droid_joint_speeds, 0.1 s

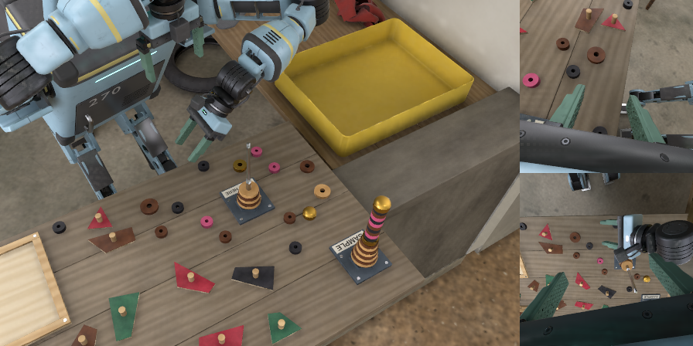R joints 159 8 -80 86 -51 106 -93, 365 18 374, 0 0 -100, 0 100 0, 110. L joints 132 43 -104 129 109 -38 157, 366 14 112, -11 -68 -72, -99 16 0, 57. Torso joints 364. Base. Camera 1081 -412 1033, -46 43 -78, 67 74 1

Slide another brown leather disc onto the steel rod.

[0.00, 0.00, 0.00, 0.01, 0.00, 0.00, 0.00, 0.00, -0.22, -0.76, 0.10, -0.54, -0.01, 0.00, -0.09, 0.48, 0.001, 0.000, 0.000, 0.00]
